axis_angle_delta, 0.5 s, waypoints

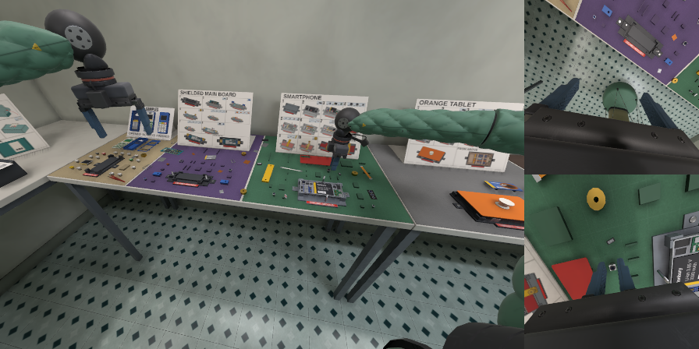R 719 -439 38, 0 0 -100, -94 35 0, 20. L 669 284 279, 0 0 -100, 0 -100 0, 110. Base. Camera 146 -16 487, 78 -14 -62, -17 -98 0

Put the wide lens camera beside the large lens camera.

right position: 0.4 0.7 -1.3; rotation: 0.12 0.05 0.99 0.3
left position: 0.0 0.0 0.0
base: 0.0 0.0 0.0
